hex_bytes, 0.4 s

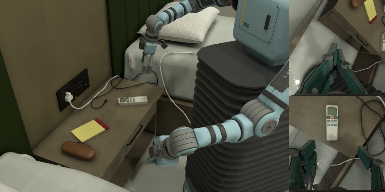R -3 672 1267, -19 97 12, -13 -15 98, 85. L 18 703 667, -35 80 48, -10 -54 83, 0. Camera 1315, 0 56 83, 100 1 0

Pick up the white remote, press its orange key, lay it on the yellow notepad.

7A77AE9F78008008004AC800800800800800800FFF
